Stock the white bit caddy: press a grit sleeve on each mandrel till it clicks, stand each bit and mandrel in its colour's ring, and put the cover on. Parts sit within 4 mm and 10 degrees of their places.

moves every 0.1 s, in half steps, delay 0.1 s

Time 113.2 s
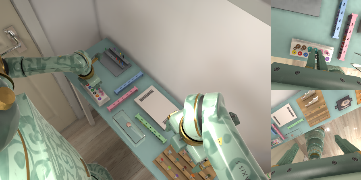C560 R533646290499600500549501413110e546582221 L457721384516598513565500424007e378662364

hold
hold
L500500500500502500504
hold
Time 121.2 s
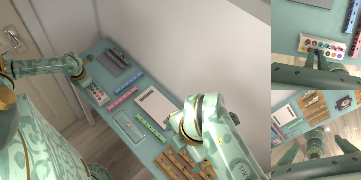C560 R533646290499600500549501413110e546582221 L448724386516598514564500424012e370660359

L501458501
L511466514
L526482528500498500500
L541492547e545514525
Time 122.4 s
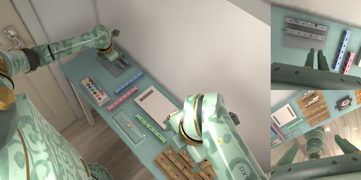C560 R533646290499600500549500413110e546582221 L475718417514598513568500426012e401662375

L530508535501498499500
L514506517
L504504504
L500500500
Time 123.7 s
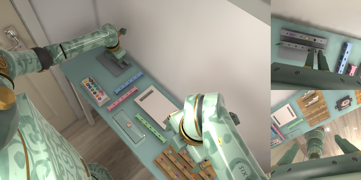C560 R533646290499600500549501413110e546582221 L481724423515598514568500427012e413662376

hold
hold
hold
L499500499500498500497
hold
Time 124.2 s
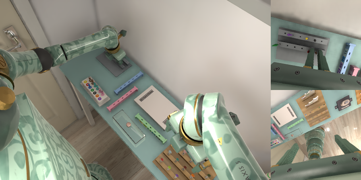C560 R533646290499600500549501413110e546582221 L481726423515598514568500427012e414663375

L499498499500500500497
L500498500
hold
hold
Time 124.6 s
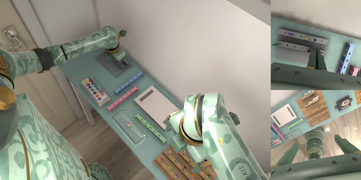C560 R533646290499600500549501413110e546582221 L481726423515598514569500427003e414663375

L499492499500500500497
L499478499
L500460500
L500442500500500500505
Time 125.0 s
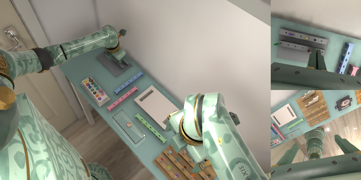C560 R533646290499600500549501413110e546582221 L481724423515598514569500427002e413662375

L494438492
L487452473500502500500
L476472451
L466488429500502500500e443512480
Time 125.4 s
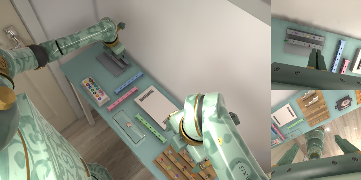C560 R533646290499600500549501413110e546582221 L480712421515598515568500427003e408660377

L457498412499502501500
L454502404497504500500
L452502401
L450500400499502501500
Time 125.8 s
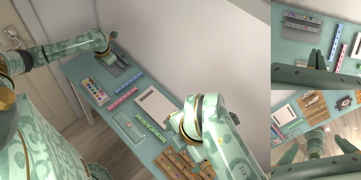C560 R533646290499600500549501413110e546582221 L473711406515598515567501426003e395662373

L453500403499502501500e443502466
L457502407
L463504421499502501500
L472506441499504501500
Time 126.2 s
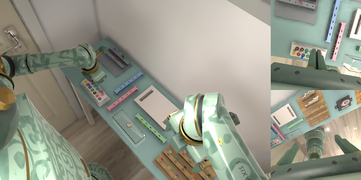C560 R533646290499600500549501413110e546582221 L462711383516598514566500425003e382662366

L481506465
L493502484
hold
hold
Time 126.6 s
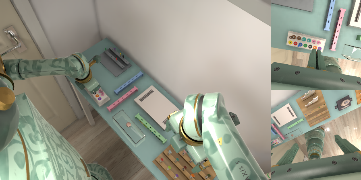C560 R533646290499600500549501413110e546582221 L458712374516598513564500424003e377662363

hold
L499520501
L499538501
L497538500
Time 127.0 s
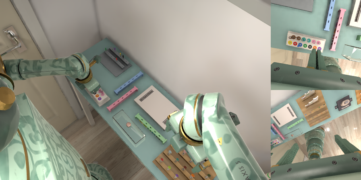C560 R533646290499600500549501413110e546582221 L458713374516598513564500423003e377663362

L499530499501500499500
L500522500
L500518500
L500520500
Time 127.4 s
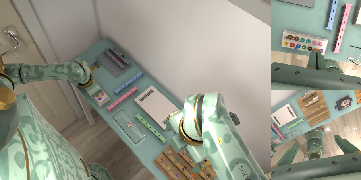C560 R533646290499600500549501413110e546582221 L458720374516598513564500423003e377664360

L500522500
hold
L499502499
hold
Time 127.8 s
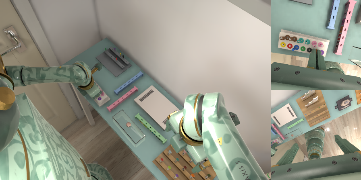C560 R533646290499600500549501413110e546582221 L458724374516598513564500423003e377665358

L500500500
hold
L500500500500500500510
L500500500500500500509
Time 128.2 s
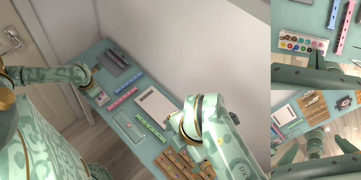C560 R533646290499600500549501413110e546582221 L458724374516598514564500423003e377665358

hold
hold
L499496499
L497478500
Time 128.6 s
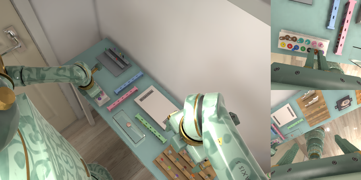C560 R533646290499600500549501413110e546582221 L458724374516598514564500423012e377665358

L500460503
L507464516
L513480532500498500500
L519492555e526502520
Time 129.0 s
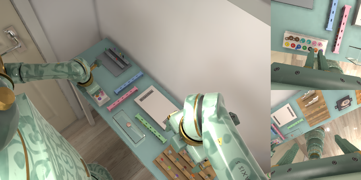C560 R533646290499600500549501413110e546582221 L458718376516598514564500423012e377664361

L526498571500498500500
L531500579
L531498585500498500500
L531498585
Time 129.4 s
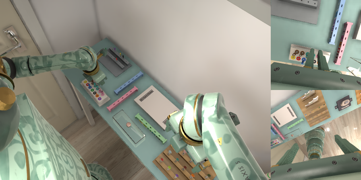C560 R533646290499600500549501413110e546582221 L463718390516598514566500424012e384664366

L533498586500498500500
L533498586501496499500
L531498585
L530498581
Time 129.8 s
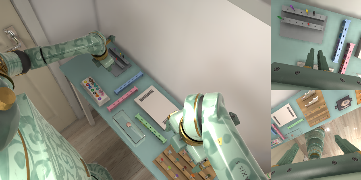C560 R533646290499600500549501413110e546582221 L471717409515598513567500426012e396662373

L527500575500498500500
L521506558
L516510538503498500500
L507506518503498500500
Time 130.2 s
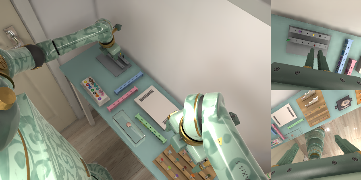C560 R533646290499600500549500413110e546582221 L476718425515598513568499427012e408660378

hold
L500500500
hold
hold
L500506500
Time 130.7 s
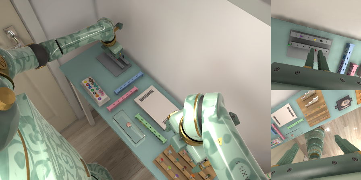C560 R533646290499600500549501413110e546582221 L477719427515598514569500427012e410660378

L499514499
L500516497
L499518499
L500522500
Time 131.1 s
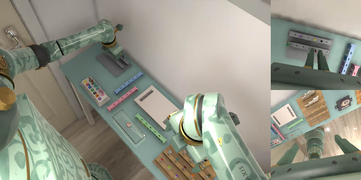C560 R533646290499600500549501413110e546582221 L477721427515598514569500427012e410661377

L500524500
L500516500
hold
hold
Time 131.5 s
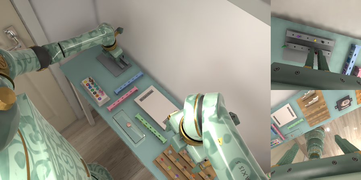C560 R533646290499600500549501413110e546582221 L477726427515598514569500427012e412662377

hold
L500498500500500500497
hold
L499500499500500500497
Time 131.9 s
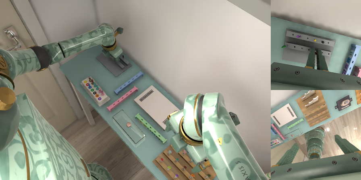C560 R533646290499600500549501413110e546582221 L477726427515598514569500427007e412662377

L499500499
hold
hold
L499492499
L499480499
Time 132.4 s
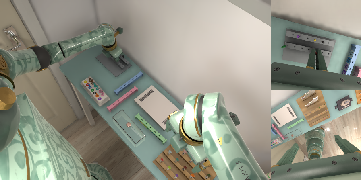C560 R533646290499600500549501413110e546582221 L477726427515598514569500427004e412662377

L500460500
L500440500
L493438493500502500500
L482452479
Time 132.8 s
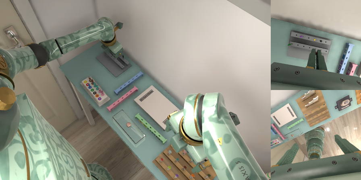C560 R533646290499600500549501413110e546582221 L477716427515598515569500427004e410660378

L466470463e450500493
L452488446500502500500e432504483
L439498434e419500479
L435500427497502500500e414494476
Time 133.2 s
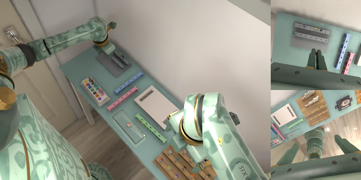C560 R533646290499600500549501413110e546582221 L471711420515598515568501426004e399659377

L435500424497504500500e416488473
L432502424e418484469
L433502425499502501500e422484465
L438502430499502501500
